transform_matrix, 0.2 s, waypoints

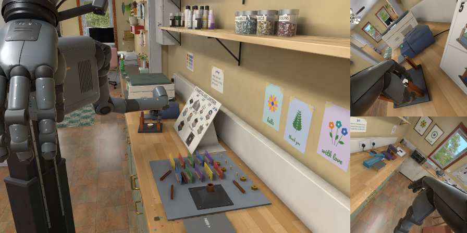R 479 -500 530, -1 0 -100, 50 -87 0, 96, tips 17 -13 122, 29 106 123, 6 107 125, -18 107 121. L 102 747 82, -3 2 -100, 62 -79 -4, 15, tips 17 -24 124, 25 -68 125, 6 -44 74, -13 -40 67. Base. Camera 740 -762 660, -31 89 -32, 94 33 0
right matrix: 0.866 0.501 -0.009 0.479 0.501 -0.866 0.000 -0.500 -0.008 -0.005 -1.000 0.530; gripper: 0.096; thumb: 0.017 -0.013 0.122; index: 0.029 0.106 0.123; middle: 0.006 0.107 0.125; ring: -0.018 0.107 0.121
left matrix: 0.788 0.615 -0.033 0.102 0.616 -0.787 0.022 0.747 -0.012 -0.038 -0.999 0.082; gripper: 0.015; thumb: 0.017 -0.024 0.124; index: 0.025 -0.068 0.125; middle: 0.006 -0.044 0.074; ring: -0.013 -0.040 0.067
base: 0.000 0.000 0.000

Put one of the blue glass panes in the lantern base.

right matrix: 0.865 0.501 -0.010 0.479 0.501 -0.865 0.001 -0.500 -0.008 -0.005 -1.000 0.530
left matrix: 0.788 0.615 -0.033 0.102 0.616 -0.787 0.022 0.747 -0.012 -0.038 -0.999 0.089; thumb: 0.017 -0.025 0.124; index: 0.026 -0.068 0.125
